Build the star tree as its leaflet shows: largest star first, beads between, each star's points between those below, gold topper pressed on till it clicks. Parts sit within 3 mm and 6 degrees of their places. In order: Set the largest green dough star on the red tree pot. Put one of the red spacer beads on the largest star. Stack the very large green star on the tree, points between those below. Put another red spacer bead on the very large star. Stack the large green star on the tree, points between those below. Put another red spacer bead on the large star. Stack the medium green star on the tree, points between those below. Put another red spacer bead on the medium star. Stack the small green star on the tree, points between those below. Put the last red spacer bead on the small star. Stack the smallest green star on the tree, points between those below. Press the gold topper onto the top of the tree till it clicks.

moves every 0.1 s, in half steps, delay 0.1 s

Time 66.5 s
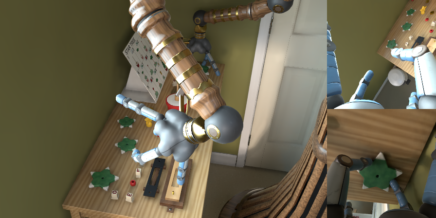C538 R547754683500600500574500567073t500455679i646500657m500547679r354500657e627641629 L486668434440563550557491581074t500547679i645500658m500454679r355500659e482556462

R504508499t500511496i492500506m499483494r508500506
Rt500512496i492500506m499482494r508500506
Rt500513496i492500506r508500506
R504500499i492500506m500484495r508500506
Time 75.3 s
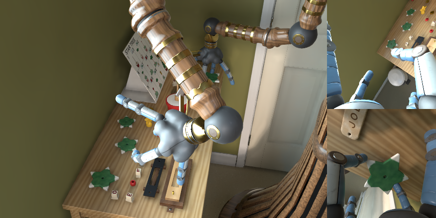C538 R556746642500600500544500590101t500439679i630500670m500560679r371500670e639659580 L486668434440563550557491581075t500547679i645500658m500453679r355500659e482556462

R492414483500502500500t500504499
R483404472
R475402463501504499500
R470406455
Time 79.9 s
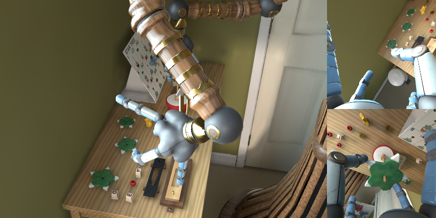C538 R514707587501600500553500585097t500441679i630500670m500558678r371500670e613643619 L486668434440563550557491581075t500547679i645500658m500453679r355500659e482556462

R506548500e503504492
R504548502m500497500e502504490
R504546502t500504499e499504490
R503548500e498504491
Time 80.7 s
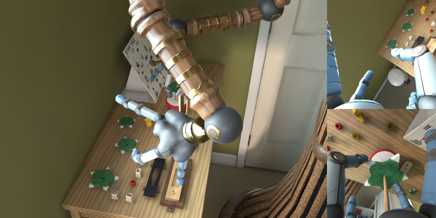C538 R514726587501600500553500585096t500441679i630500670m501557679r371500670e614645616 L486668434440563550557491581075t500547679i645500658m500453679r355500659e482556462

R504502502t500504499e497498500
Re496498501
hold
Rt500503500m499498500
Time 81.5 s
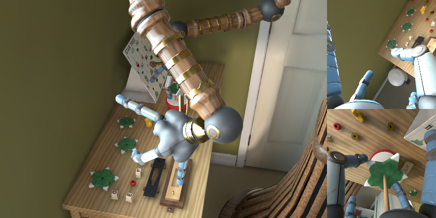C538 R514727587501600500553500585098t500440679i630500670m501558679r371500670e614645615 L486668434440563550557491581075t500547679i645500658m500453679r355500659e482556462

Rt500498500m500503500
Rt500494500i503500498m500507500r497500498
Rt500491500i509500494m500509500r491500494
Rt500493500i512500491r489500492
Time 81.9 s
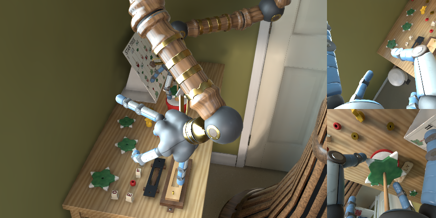C538 R514727587501600500553500585111t500434679i633500668m501564679r368500668e614645615 L486668434440563550557491581075t500547679i645500658m500453679r355500659e482556462

Rt500497500i511500492m499504500r490500492
Ri508500494r492500494
Rt500501500
Ri502500498m500501500r496500498
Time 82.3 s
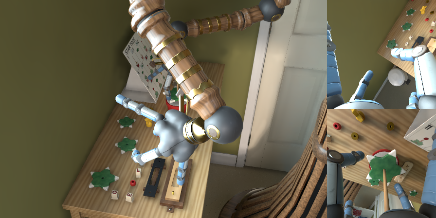C538 R514727587501600500553500585117t500431679i645500659m500568679r356500659e614645615 L486668434440563550557491581075t500547679i645500658m500453679r355500659e482556462

Rr498500499
Ri502500498
hold
Rt500494502i498500502m500506502r505500504
Rt500481503i487500509m500520503r516500511
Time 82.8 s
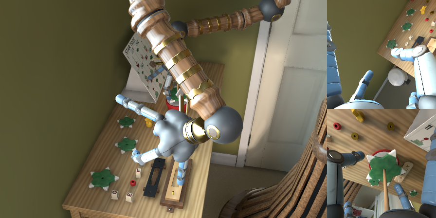C538 R514727587501600500553500585120t500430679i643500660m500569679r355500659e614645615 L486668434440563550557491581075t500547679i645500658m500453679r355500659e482556462

Rt500467501i474500515m500532501r528500517
Rt500470499i473500515m500534498r530500516
Rt500481498m500523497
Rt500490498i490500503r511500505
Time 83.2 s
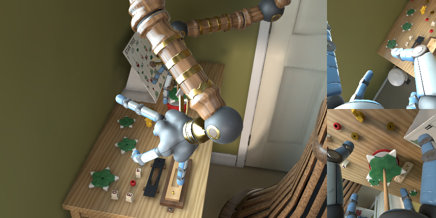C538 R514727587501600500553500585186t500397681i616500677m500603680r384500676e614645615 L486668434440563550557491581075t500547679i645500658m500453679r355500659e482556462

Rt500493498
hold
Rt500507500i497500500m500497500r504500500
R503492500t500514500i492500500m500492500r509500500
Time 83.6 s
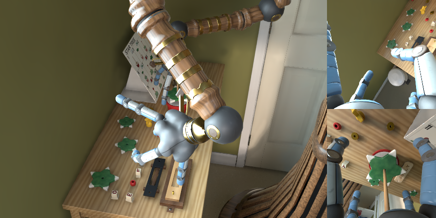C538 R514727587501600500553500585195t500389678i609500679m500609679r390500679e614645615 L486668434440563550557491581075t500547679i645500658m500453679r355500659e482556462

R503482500i488500500m500488500r512500500
R504464502t500508500i488500500m500489500r512500500
R503448503t500505500i489500500m500489500r512500500e496492514
R501436501t500505500i488500500m500489500r511500500e492488518
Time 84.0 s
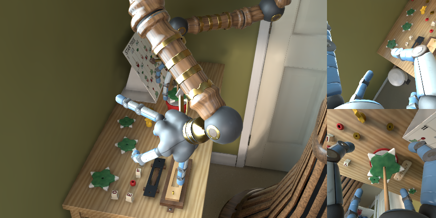C538 R514722587500600500553500585172t500404679i596500679m500596679r405500679e614645615 L486668434440563550557491581075t500547679i645500658m500453679r355500659e482556462

R503428500t500505500i488500500m500489500r512500500e488486519
R504422499t500506500i488500500m500489500r512500500e486486518
R503422500t500507500i488500500m500489500r512500500e483486518
R501422499500500500500t500508500i488500500m500489500r512500500e479484519
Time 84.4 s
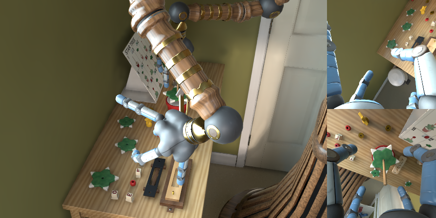C538 R514704587500600500553500585149t500412679i580500679m500581679r421500679e613642620 L486668434440563550557491581075t500547679i645500658m500453679r355500659e482556462

R500424492499498501500t500509500i488500500m500489500r512500500e477482516
R499434474496490501500t500509500i488500500m500489500r512500500e477486510
R498448456493482504500t500509500i488500500m500488500r512500500e479490503
R496466442493478507500t500509500i488500500m500488500r512500500e482494498
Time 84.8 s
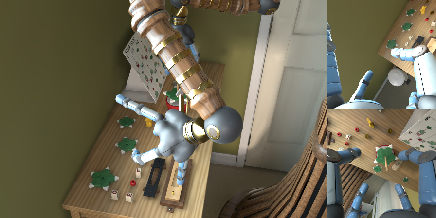C538 R513689582498600497547504588124t500423679i565500679m500568679r435500679e610640622 L486668434440563550557491581075t500547679i645500658m500453679r355500659e482556462

R496482433491476508500t500510500i488500500m500488500r512500500e483496493
R497494430491476508500t500511500i488500500m500488500r512500500e488500489
R495502432491476508500t500512500i488500500m500487500r512500500e488502487
R495510432490476509500t500512500i488500500m500487500r512500500e489504485
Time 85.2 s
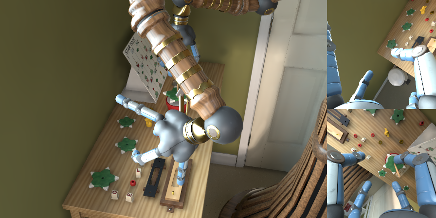C538 R512687568493599491532510594100t500435679i553500679m500555679r447500679e608640621 L486668434440563550557491581075t500547679i645500658m500453679r355500659e482556462

R496514433490476509500t500512500i488500500m500487500r512500500e492504485
R496518436490476509500t500513500i488500500m500487500r512500500e492504485
R495524437490476509500t500513500i494500500m500494500r506500500e492506485
R496528436490476509500t500513500i495500500m500494500r505500500e494506484
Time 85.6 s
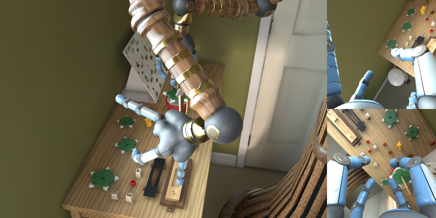C538 R509692551489598482511519597066t500453679i538500679m500539679r462500679e606641617 L486668434440563550557491581075t500547679i645500658m500453679r355500659e482556462

R496532439490476509500t500509500i499500500m500498500r501500500e494504484
R496536445490478509500t500506498i488500496m500487496r512500496e494504484
R496538445490478509500t500502500i498500500m500498500r501500500e494506484
R497542446491476511500t500504499i495500498m500494498r505500498e495504483
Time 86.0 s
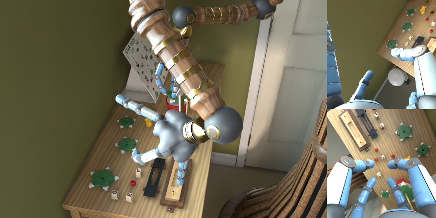C538 R508700537488595473492526596049t500463678i531500677m500531678r469500677e604642613 L486668434440563550557491581075t500547679i645500658m500453679r355500659e482556462

R498546450491476511500t500511496i488500494m500487494r512500494e494504484
R497550455490476509500t500499500i502500500m500502500r498500500e494504484
R497554457490476509500t500498502i506500503m500507503r494500503e492504485
R498556462490476509500t500496503m500511504e492502485
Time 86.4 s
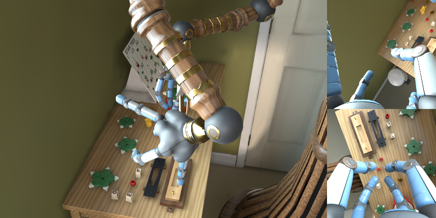C538 R507711526488593464472531591045t500465678i530500677m500530677r470500677e602643609 L486668434440563550557491581075t500547679i645500658m500453679r355500659e482556462

R497560467490478509500i505500502r495500502e491500484
R499564472491478511500e489500485
R500564476491476511500e487500485
R501568483490476509500e484498482
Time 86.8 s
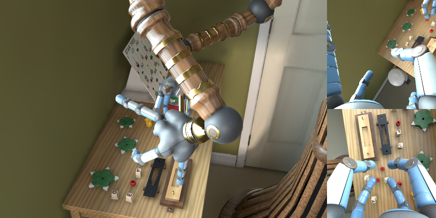C538 R506725519489589456454535582051t500465679i535500679m500535679r465500679e600643606 L486668434440563550557491581075t500547679i645500658m500453679r355500659e482556462

R501568486490478509500e483496481
R502562493494484508500e483498481
R501554499495490507500e484500482
R503538500496494504500
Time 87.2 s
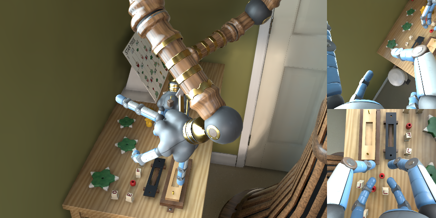C538 R506739516491586450442537573051t500465679i535500679m500535679r465500679e597643602 L486668434440563550557491581075t500547679i645500658m500453679r355500659e482556462

R503522500
R503508503
hold
hold
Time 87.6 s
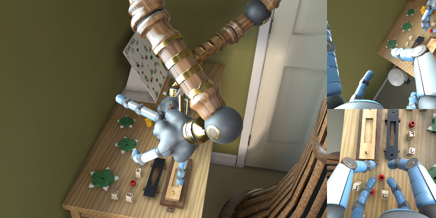C538 R506742516491585449441537572051t500465679i535500679m500535679r465500679e596643601 L486668434440563550557491581075t500547679i645500658m500453679r355500659e482556462

hold
R503498500e499502490
Re508510476
Re514516468
Re517518466
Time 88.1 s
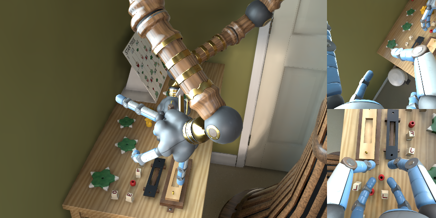C538 R505741516491585449441537572051t500465679i535500679m500535679r465500679e598644599 L486668434440563550557491581075t500547679i645500658m500453679r355500659e482556462

Re516516467
Re512514468
Re512512468
Re510510469
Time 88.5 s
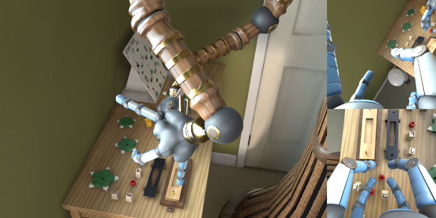C538 R506741516491585449441537572051t500465679i535500679m500535679r465500679e603648592 L486668434440563550557491581075t500547679i645500658m500453679r355500659e482556462

Re509508471
Re506508471
Re504506472
Re503504476
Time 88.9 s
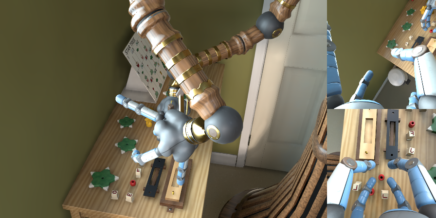C538 R506742516491585449441537572051t500465679i535500679m500535679r465500679e607651584 L486668434440563550557491581075t500547679i645500658m500453679r355500659e482556462

Re501504477
Re501504477
Re500502479
R503500500
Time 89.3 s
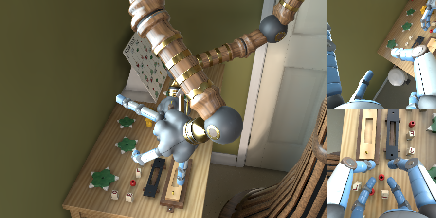C538 R506742516491585449441537572051t500465679i535500679m500535679r465500679e609652579 L486668434440563550557491581075t500547679i645500658m500453679r355500659e482556462

Re495500491
hold
hold
hold
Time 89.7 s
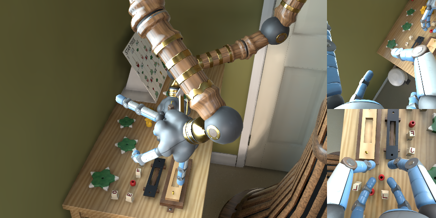C538 R506742516491586449441537572051t500465679i535500679m500535679r465500679e609653577 L486668434440563550557491581075t500547679i645500658m500453679r355500659e482556462

hold
R503508500
R504518502
R504530502
R503536500501500501500
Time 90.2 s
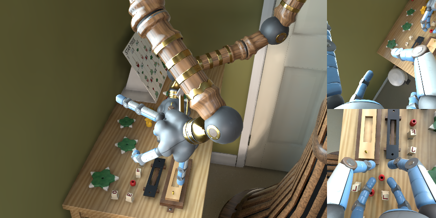C538 R506745516491586449441537572051t500465679i535500679m500535679r465500679e608652577 L486668434440563550557491581075t500547679i645500658m500453679r355500659e482556462

R503530500
R503520500
R503508500
R504500502
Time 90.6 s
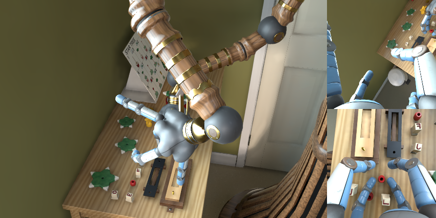C538 R506751516491586449441536572051t500465679i535500679m500535679r465500679e606652577 L486668434440563550557491581075t500547679i645500658m500453679r355500659e482556462

hold
hold
Rt500503500i497500500m500497500r503500500
R503500500t500509500i491500500m500492500r509500500
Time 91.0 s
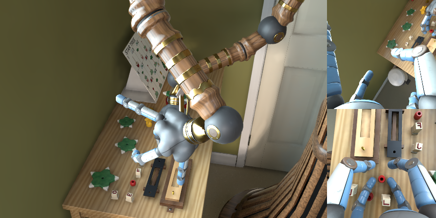C538 R506751516491586450441536572050t500466679i535500679m500535679r465500679e606652577 L486668434440563550557491581075t500547679i645500658m500453679r355500659e482556462

Rt500504500i497500500m500497500r502500500
Rt500505498i493500497m500493497r507500497
R501498501t500503500i497500500m500498500r503500500
Rt500505500i496500500m500496500r504500500
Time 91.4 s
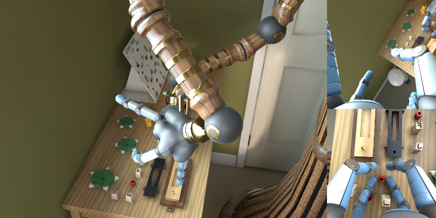C538 R506751516491586450441536572036t500473678i528500678m500528678r472500678e606652577 L486668434440563550557491581075t500547679i645500658m500453679r355500659e482556462

Ri498500501m500503501r497500501
Rt500500499i499500500m500499500r501500500
Rt500502498i496500497m500495497r506500497
Rt500506497i490500495m500488495r512500495
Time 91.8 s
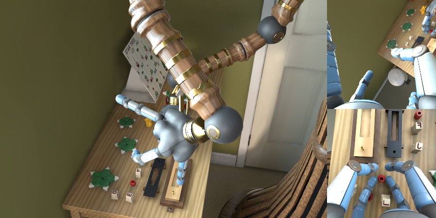C538 R506751516491586450441536572033t500475678i525500678m500528678r473500678e606651577 L486668434440563550557491581075t500547679i645500658m500453679r355500659e482556462

Rt500508497i489500495m500488495r513500495
Ri493500497r510502496
Rt500502499i497500499
hold
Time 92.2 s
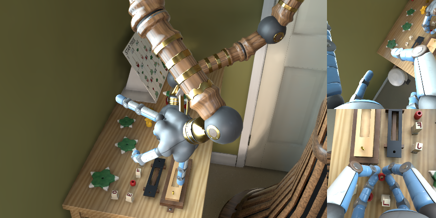C538 R506751516491586450441536572020t500483675i516500673m504523676r479496676e606651577 L486668434440563550557491581075t500547679i645500658m500453679r355500659e482556462

hold
hold
hold
R503500500
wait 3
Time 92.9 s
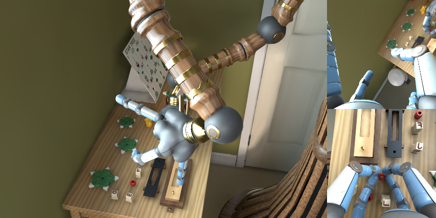C538 R506752516491586450441536572020t500483675i515500674m505522676r479496676e606651577 L486668434440563550557491581075t500547679i645500658m500453679r355500659e482556462

hold
R503496503
R504484502
R504466502
R504440504500508500500
R505420512500520500500
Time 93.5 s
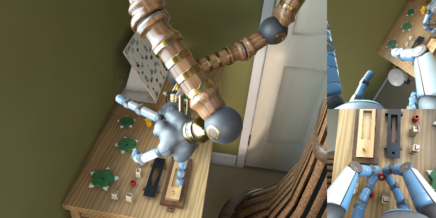C538 R506744516489586450443536574020t500483675i515500674m505522676r479496676e610653577 L486668434440563550557491581075t500547679i645500658m500453679r355500659e482556462

R507410520500528500500
R508410527500534500500
R508414536499536499500
R508418544499536499500
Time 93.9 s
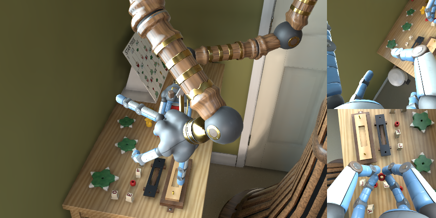C538 R506725522477586454462536585020t500483675i515500674m505522676r479496676e625657574 L486668434440562550557491581075t500547679i645500658m500453679r355500659e482556462

R509422551500536500500
R510428559500536500500
R511432563500538500500
R511436569500538500500
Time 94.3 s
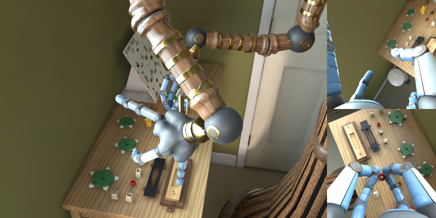C538 R507710533467586460484537592020t500483675i515500674m505522676r479496676e634658571 L486668434440563550557491581075t500547679i645500658m500453679r355500659e482556462

R512440573501536499500
R510444574501536499500
R510448577500536500500
R511452581500538500500
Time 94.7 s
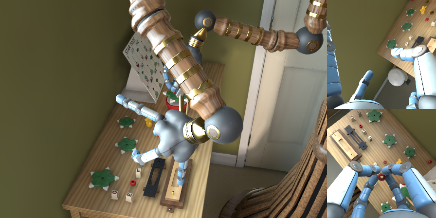C538 R509696552456586472513536592020t500483675i515500674m505522676r479496676e642659568 L486668434440563550557491581075t500547679i645500658m500453679r355500659e482556462

R513458583500538500500
R510462585500536500500
R511468587501536499500
R511474590501538499500
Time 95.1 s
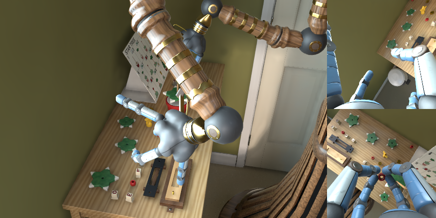C538 R511688571451586485538537585020t500483675i515500674m505522676r479496676e644659567 L486668434440563550557491581075t500547679i645500658m500453679r355500659e482556462

R511484587500534500500
R511496581500530500500
R508510557501518501500
R505518530503506500500
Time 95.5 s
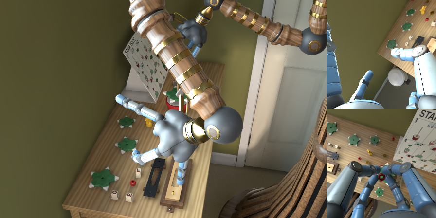C538 R512687588448586496555537575020t500483675i515500674m505522676r479496676e645659567 L486668434440563550557491581075t500547679i645500658m500453679r355500659e482556462

R505512512501502499500
hold
R503500500
hold
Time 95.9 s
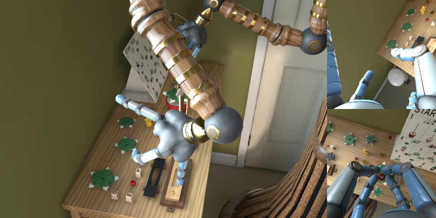C538 R512689589449586497556536575020t500483675i515500674m505522676r479496676e645659567 L486668434440563550557491581075t500547679i645500658m500453679r355500659e482556462

hold
hold
R504508502
R507518502
R508524500
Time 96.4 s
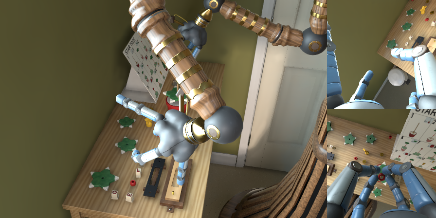C538 R513691589449586497556536575020t500483675i515500674m505522676r479496676e646659567 L486668434440563550557491581075t500547679i645500658m500453679r355500659e482556462

R507524499
R506518500
R504512502
R504510502
